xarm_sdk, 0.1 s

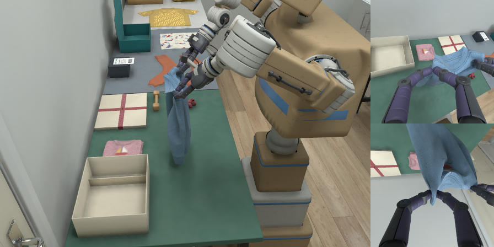R 405 -66 1150, 62 35 -70, -23 94 26, 1, tips 0 -6 145, 0 11 146. L 407 71 1149, 63 -34 -70, -23 -94 26, 0, tips 0 9 144, 0 -6 144. Base. Camera 393 966 1694, -1 -80 -60, -100 2 -1
right.set_servo_cartesian([405.3, -66.2, 1149.7, 159.8, 41.7, -179.9])
right.set_gripper_position(6)
right.move_thumb(0.0, -6.3, 145.3)
right.move_index(0.0, 11.1, 146.0)
left.set_servo_cartesian([407.0, 71.4, 1148.6, 159.9, -41.8, 0.2])
left.set_gripper_position(0)
left.move_thumb(0.0, 9.5, 144.3)
left.move_index(0.0, -6.4, 143.9)
base.move(0.0, 0.0, 0.0)

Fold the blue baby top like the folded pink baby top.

right.set_servo_cartesian([405.8, -66.1, 1151.5, 159.8, 41.8, -180.0])
right.set_gripper_position(0)
right.move_thumb(0.0, 7.9, 137.9)
right.move_index(0.0, -9.5, 135.5)
left.set_servo_cartesian([407.4, 71.8, 1150.2, 160.3, -42.2, -0.2])
left.move_thumb(0.0, -8.3, 135.2)
left.move_index(0.0, 18.6, 129.3)
base.move(0.2, 0.0, 0.0)
